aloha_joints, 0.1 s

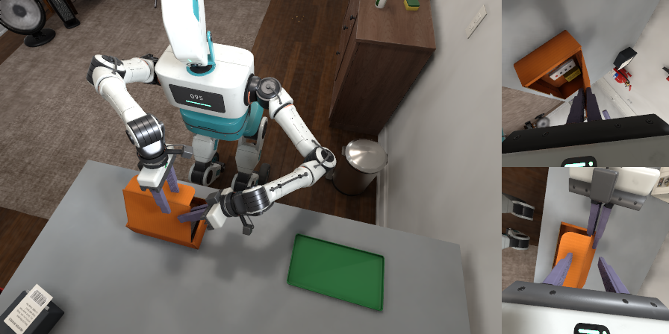R joints 131 -8 -111 53 -52 87 -44, 523 66 222, 23 3 -97, 96 15 23, 64. L joints 71 50 -52 94 112 -64 -70, 547 105 165, 25 -82 -51, 88 -3 48, 7. Torso joints 212. Base. Camera 731 398 934, -46 -17 -87, -29 96 -3
[1.239, 0.878, -0.902, 1.648, 1.959, -1.123, -1.217, 0.05, 2.281, -0.139, -1.943, 0.926, -0.913, 1.515, -0.764, 0.50, 0.212, 0.000, 0.000, 0.000]

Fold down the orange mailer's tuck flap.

[1.202, 0.912, -0.886, 1.708, 1.942, -1.060, -1.222, 0.00, 2.280, -0.097, -1.960, 1.073, -0.947, 1.414, -0.687, 0.43, 0.212, 0.000, 0.000, 0.000]
